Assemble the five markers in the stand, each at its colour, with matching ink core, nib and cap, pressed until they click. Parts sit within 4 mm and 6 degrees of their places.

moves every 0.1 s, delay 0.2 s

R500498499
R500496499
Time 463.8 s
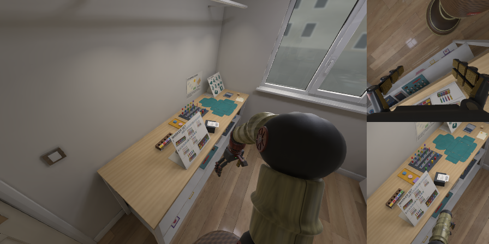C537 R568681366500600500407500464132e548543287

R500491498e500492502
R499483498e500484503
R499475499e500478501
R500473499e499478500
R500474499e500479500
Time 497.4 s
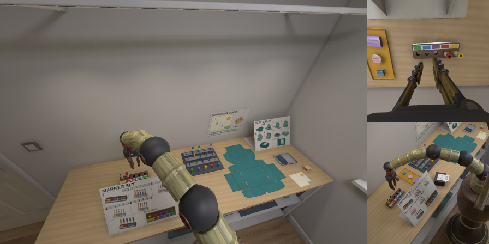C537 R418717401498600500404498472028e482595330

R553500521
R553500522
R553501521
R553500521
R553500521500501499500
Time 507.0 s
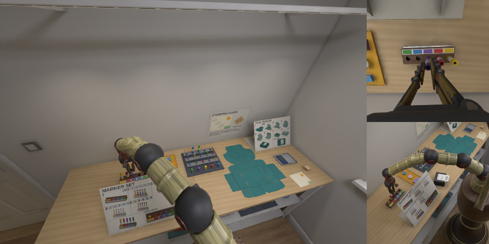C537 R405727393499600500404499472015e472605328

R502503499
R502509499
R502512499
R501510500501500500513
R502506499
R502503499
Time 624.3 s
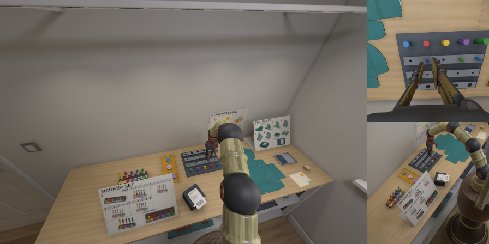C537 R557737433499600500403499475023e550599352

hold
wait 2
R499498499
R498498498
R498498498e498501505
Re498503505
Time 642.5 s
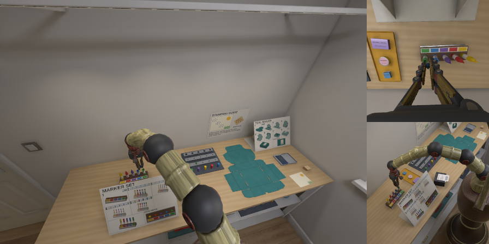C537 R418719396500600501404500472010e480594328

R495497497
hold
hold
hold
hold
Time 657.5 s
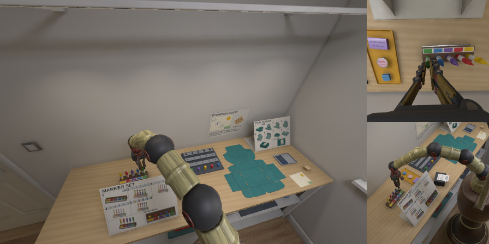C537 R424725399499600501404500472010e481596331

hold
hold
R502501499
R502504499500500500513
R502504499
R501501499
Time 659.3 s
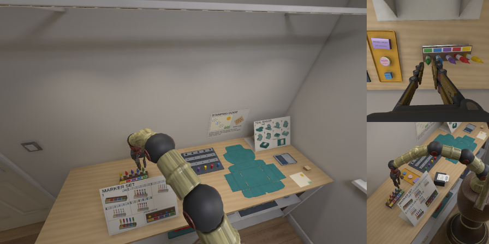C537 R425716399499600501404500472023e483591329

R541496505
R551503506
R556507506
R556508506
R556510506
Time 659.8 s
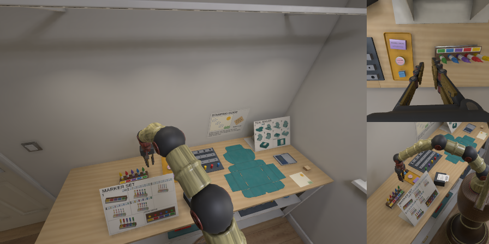C537 R445716402499600501404499472023e494584330

R556511506500501500500
R556510506
R556510506500501499505
R556509506
R556510506
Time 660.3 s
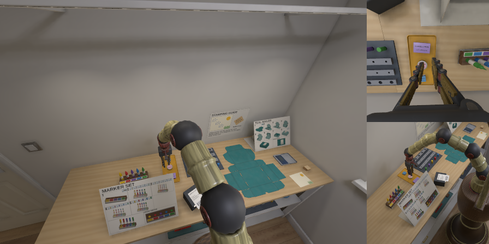C537 R477723406499600501404499474023e508581334

R556510506
R556509507
R556510506500501499500
R556511505
R556510506
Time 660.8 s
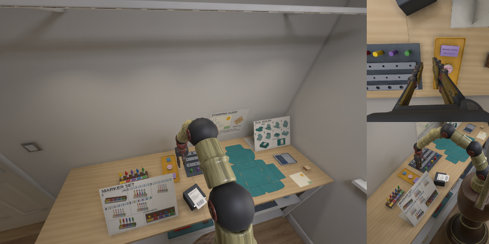C537 R503729409499600500403499474028e522582338

R555510506
R555510506
R554510506500501499500
R549509505
R542507504
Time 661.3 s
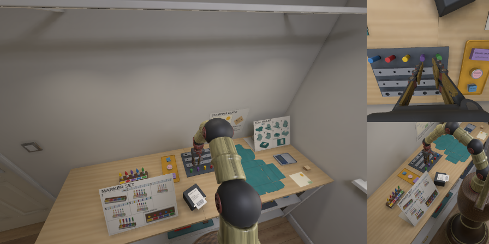C537 R533735413499600500403499475028e537586343

R529504502
R517502501
R507500500
hold
hold
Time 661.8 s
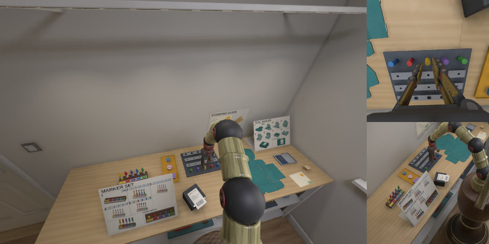C537 R546738415499600500403499475028e545589345

hold
hold
hold
R497498498
hold
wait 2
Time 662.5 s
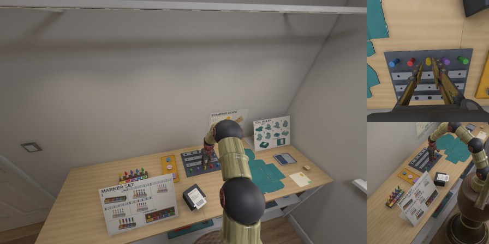C537 R546738415500600500403500475028e544589345

R500505499
R500512499
R500516499
R499515499501500500472
R499510498
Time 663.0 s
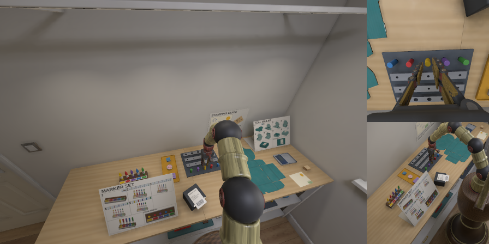C537 R546743415500600500403500475028e544593347

R499505497
R500500499
hold
hold
hold
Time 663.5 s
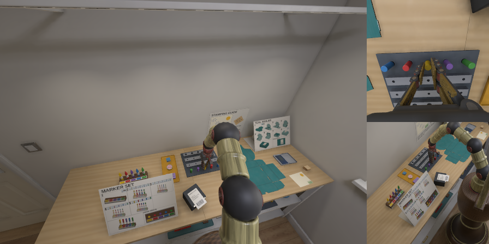C537 R546747415500600501403500475017e544595348

hold
hold
R499491498
R499482498
R499469499
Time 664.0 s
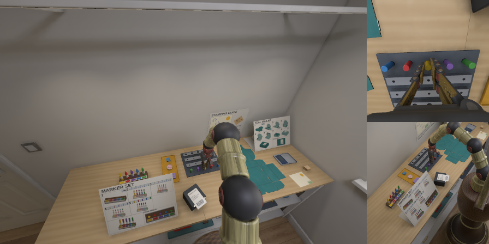C537 R546746415500600501403500475016e544594347

R497461498
R485459496
R472465494
R459474492
R450483491
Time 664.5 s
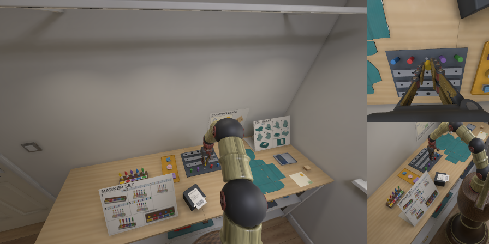C537 R542730414500600501403500475016e540582340

R447489491
R447491490
R448492490
R447492490
R447492490
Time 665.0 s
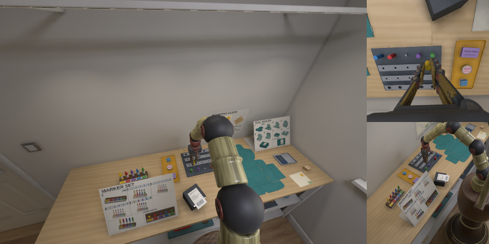C537 R513722409501600501403501475016e527577335

R447492490500499501500
R448492490
R448492490
R448493491
R448493491
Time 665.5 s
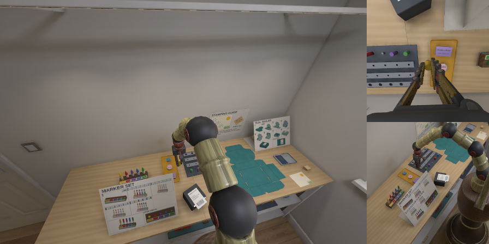C537 R488719405500600501403501475016e513577331

R449493491500499501500
R449492491
R449492490
R449492490
R449492491
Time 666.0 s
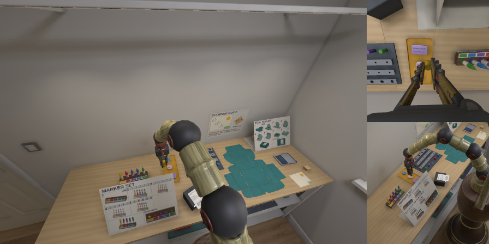C537 R459716400500600501404501474016e499579328

R449492491500499501500
R449492491
R449491491
R449492490
R449492490
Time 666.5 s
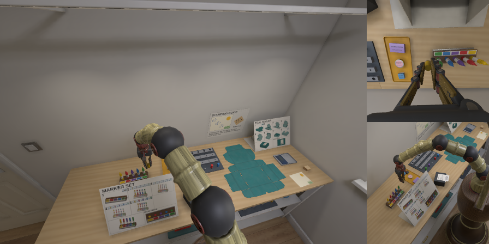C537 R431712395500600501404501473016e486585325

R449493491500499501500
R449492491
R449493491
R450495491
R456501491
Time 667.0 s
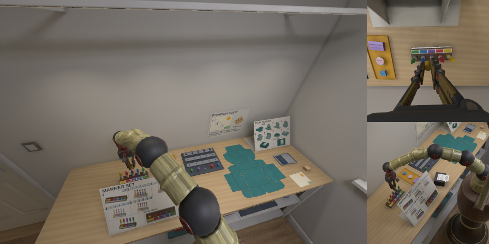C537 R403709390500600500404501472016e472596323

R465506492
R480509495
R492508498
R501504499
hold
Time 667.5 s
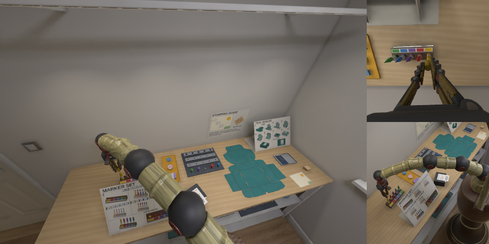C537 R385712387500600500404501472016e464609323

R502497499500500501500
hold
R501500499
R502504499
R502509499
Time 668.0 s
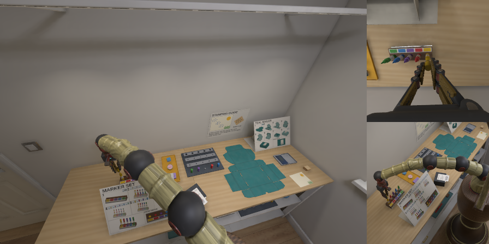C537 R384713387499600500404499472016e463609323

R503510499
R502509499
R502508499
R502509499
R502508499
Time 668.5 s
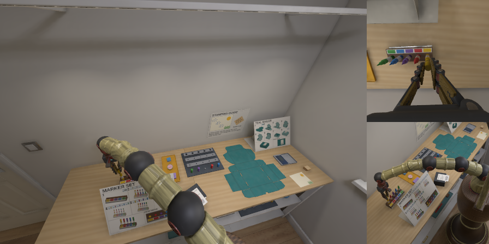C537 R384719387499600500404500472016e462612324

R502507499
R502507499
R503507498
R503506498
R503508498
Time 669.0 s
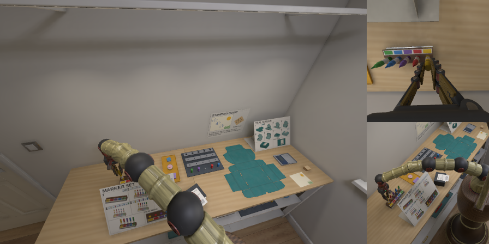C537 R384724387499600500404499472016e462614324

R503508498
hold
R502503498
R502498499
R502493499
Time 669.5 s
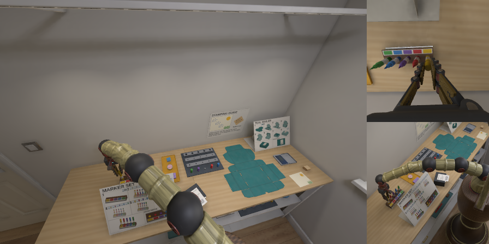C537 R384724388499600501404499472016e461615325

R502489498
R502489498
R502493498
hold
hold
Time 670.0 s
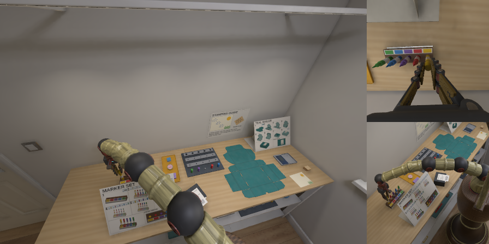C537 R385721387500600501404500472016e462613324

hold
hold
R502498499
R503498499
hold
hold
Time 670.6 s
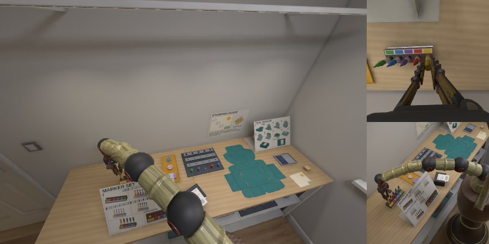C537 R385721387500600500404500472016e462613324

hold
R502500499
R502503499500500500512
R502504499
hold
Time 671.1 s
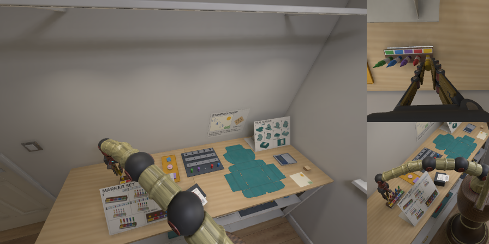C537 R385723387499600500404499472016e462614324

R502499499
hold
hold
hold
hold
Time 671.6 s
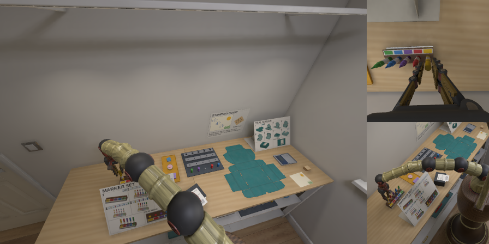C537 R385723387499600500404500472029e462614324

hold
R502491498
R502482498
R502471499
R504467499
R513472501
R524481503
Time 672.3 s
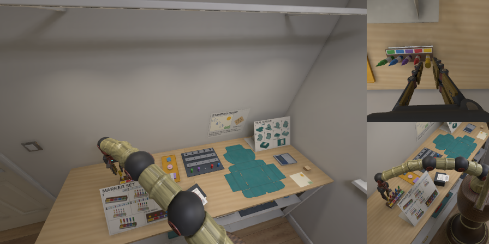C537 R385715387499600501404499472028e464608323

R539492505
R549499507
R555504508
R555506508
R555507508
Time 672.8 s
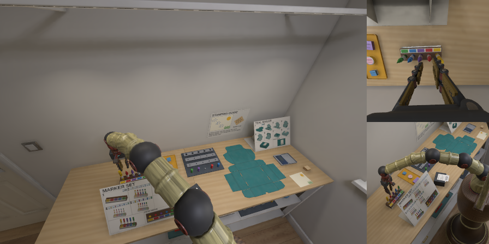C537 R402710390499600501404499472028e475594324

R555507508
R555507509
R555507509
R555507508
R555507508
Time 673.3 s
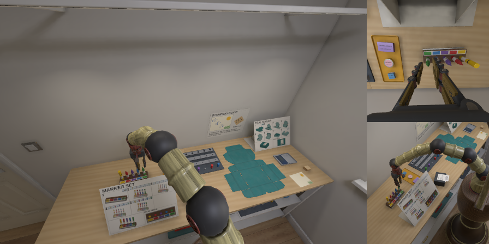C537 R434716396499600500404499472028e489585327

R555508508500501499500
R555508508
R554507508
R554507509
R555508508
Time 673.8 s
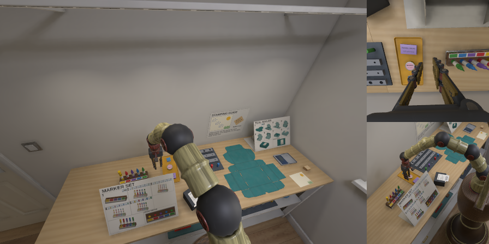C537 R459720400499600500404499473028e502581330

R555507508501501500500
R555507508
R555507508
R554507509
R554508509500501499500
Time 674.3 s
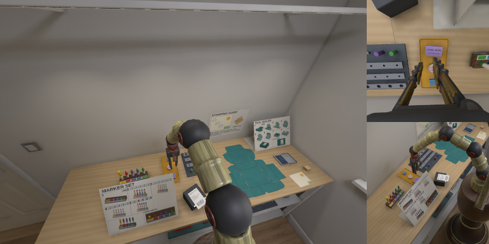C537 R488725405498600501403499474028e516581335

R555508508
R555507508
R554507508
R554508509
R554508509500501499500
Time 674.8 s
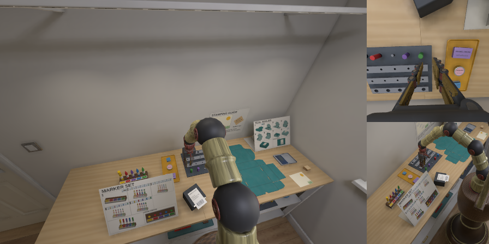C537 R516730410499600501403499475028e530583339

R554508508
R553507509
R552507508
R547506507
R539505505
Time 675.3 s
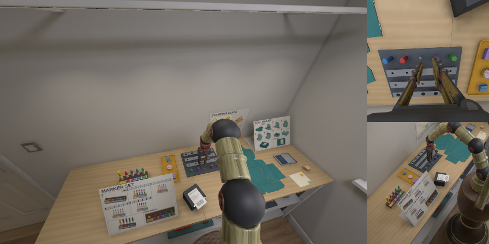C537 R545735416499600500403499475028e546588344

R527503503
R516501501
R506499500
hold
hold
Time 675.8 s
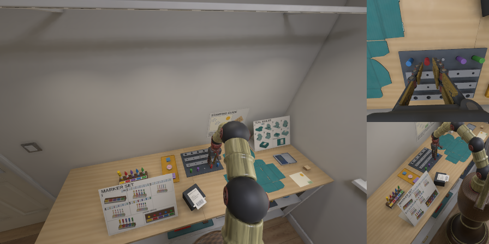C537 R560738418499600500403499475028e552592345

R500498498
hold
hold
R498498499
hold
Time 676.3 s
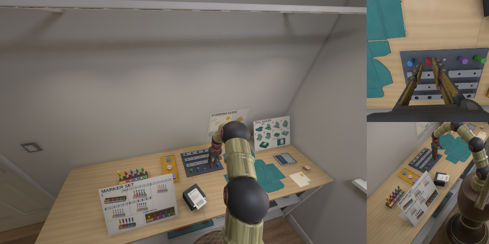C537 R561738418499600501403499475028e553592345

hold
hold
R499505498
R500512498
R500517498
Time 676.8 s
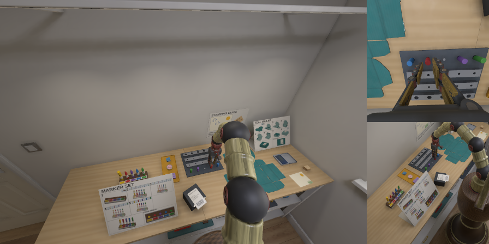C537 R561738419499600501403500475028e552592346

R500516499500500500472
R499511499
R499504499
R499500498
hold
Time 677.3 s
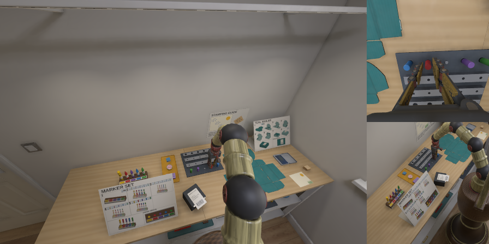C537 R560746418499600500403499475028e553597348

hold
hold
hold
hold
R500491499
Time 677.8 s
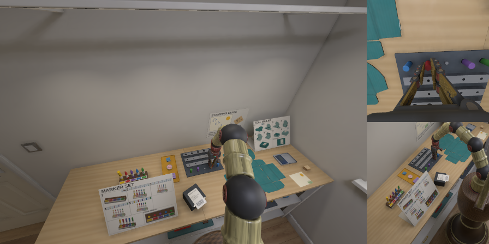C537 R560747418499600500403499475017e553597349

R499482499
R499468498
R495460497
R484458496
R470465493
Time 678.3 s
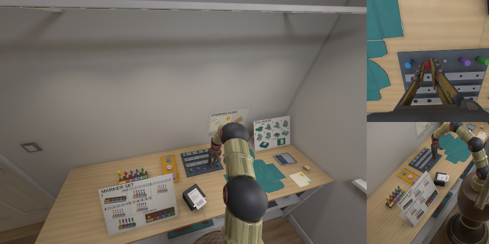C537 R560735418499600501403500475016e552589344

R457475493
R449483491
R446489490
R445492490
R446492490
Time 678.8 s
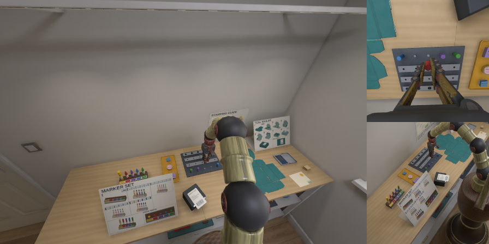C537 R538723414500600500403500475016e540580338

R446492489
R446492489
R446492490500499501500
R446493490
R446493491
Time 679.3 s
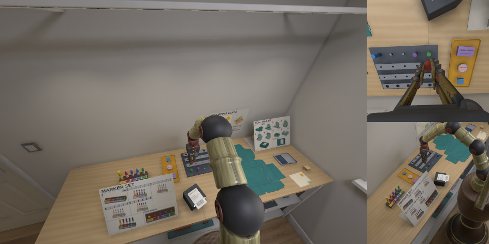C537 R512720410500600500403500475016e525577334

R446492491
R446492490
R447492490500499501500
R447492490
R447492491
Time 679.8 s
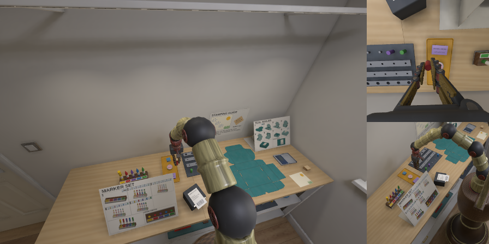C537 R480717405500600500403500474016e511577331

R448493490
R448492491
R448492491500499501500
R448493490
R447492491
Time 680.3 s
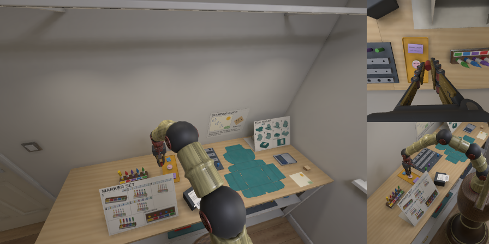C537 R451714400500600500404500473016e497580328

R447492490
R448492490
R448492490
R448492491500499502500
R448493491
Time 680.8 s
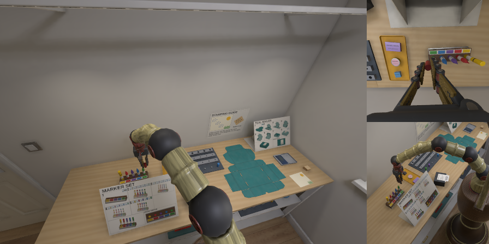C537 R423710395500600500404500473016e484587325

R449495491
R455500491
R463506492
R478509495
R492509498
